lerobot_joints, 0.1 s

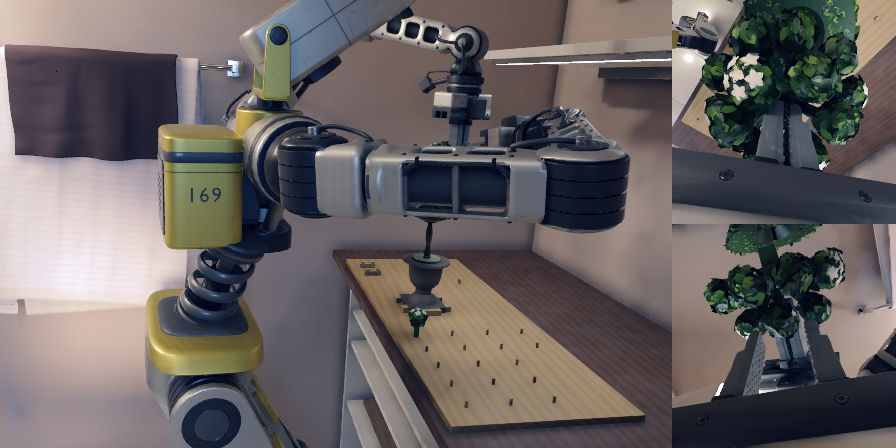R joints 96 47 -87 103 -24 42 119, 429 3 1143, -6 97 -25, -100 -5 3, 37. L joints 145 14 -130 89 -35 79 155, 427 75 1122, 0 -1 -100, 96 29 0, 4. Torso joints 387. Base. Camera -163 -886 1255, 33 91 -25, 94 -33 6
{"right_j1.pos": 95.9, "right_j2.pos": 47.0, "right_j3.pos": -87.2, "right_j4.pos": 103.1, "right_j5.pos": -24.4, "right_j6.pos": 41.9, "right_j7.pos": 118.9, "right_grip.pos": 34, "left_j1.pos": 144.8, "left_j2.pos": 14.4, "left_j3.pos": -130.2, "left_j4.pos": 88.6, "left_j5.pos": -35.4, "left_j6.pos": 78.5, "left_j7.pos": 155.4, "left_grip.pos": 3, "t1.pos": 387.0, "forward.pos": 0.0, "left.pos": 0.0, "turn_left.pos": 0.0}

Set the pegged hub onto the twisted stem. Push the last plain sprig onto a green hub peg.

{"right_j1.pos": 96.9, "right_j2.pos": 52.1, "right_j3.pos": -88.3, "right_j4.pos": 104.2, "right_j5.pos": -25.9, "right_j6.pos": 47.6, "right_j7.pos": 118.5, "right_grip.pos": 34, "left_j1.pos": 144.7, "left_j2.pos": 14.6, "left_j3.pos": -130.0, "left_j4.pos": 88.6, "left_j5.pos": -35.6, "left_j6.pos": 78.7, "left_j7.pos": 154.5, "left_grip.pos": 0, "t1.pos": 387.0, "forward.pos": 0.1, "left.pos": 0.0, "turn_left.pos": 0.0}
